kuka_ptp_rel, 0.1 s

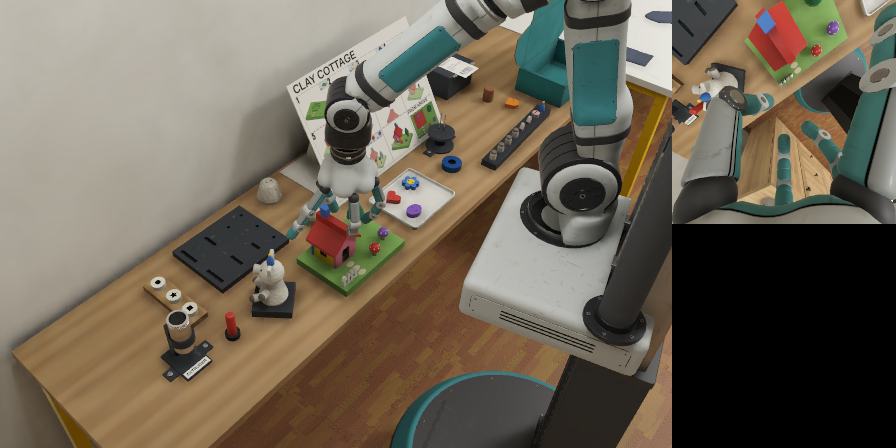R joints -19 4 132 -4 44 -143, 417 107 214, 2 -5 -100, -96 27 -3, 48, tips 0 -33 147, 112 -37 129, 18 26 147, -19 26 146, -109 -36 133. Torso joints 712. Base. Camera 21 930 1083, 33 -64 -70, -89 -46 0

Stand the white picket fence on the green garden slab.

PTP_REL {A1 0.80, A2 -0.70, A3 -0.56, A4 1.52, A5 1.53, A6 -1.84}
GRIP(60.5)
